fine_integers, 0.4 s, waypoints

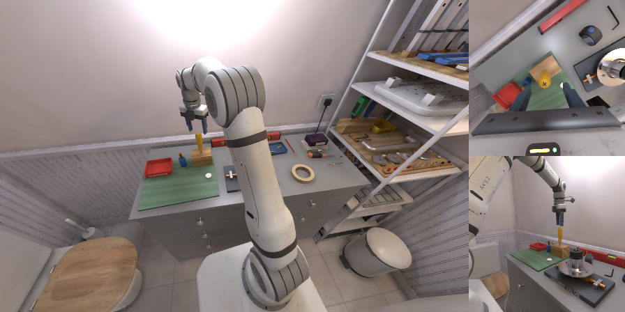R 639 122 229, 1 0 -100, -55 -83 0, 65. Base. Camera 2 128 664, 68 -20 -70, -28 -96 0
63923,12158,22888,30068,-9102,118,6496,0,0,0

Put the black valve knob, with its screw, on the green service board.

54615,282,21833,31004,-4948,33,6496,13,0,-7
